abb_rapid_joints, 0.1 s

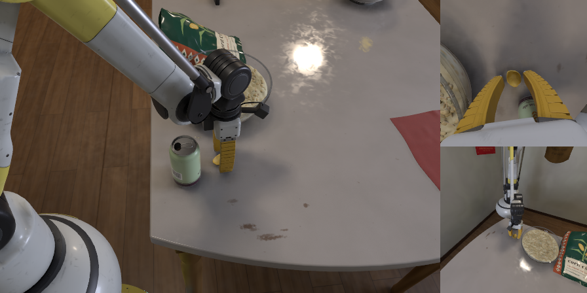R joints 60 31 149 0 90 25, 263 -409 17, 0 0 -100, -100 -8 0, 46. Torso joints 166. Camera -253 -327 706, 62 -9 -78, -12 -99 2
MoveAbsJ [60.2,31.1,149.2,-0.2,90.1,24.9], vmax, fine, tool0;
g_MoveTo 45.9;
Set_torso [165.6];

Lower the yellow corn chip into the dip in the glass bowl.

MoveAbsJ [60.2,31.8,149.8,-0.2,90.2,25.0], vmax, fine, tool0;
g_MoveTo 45.3;
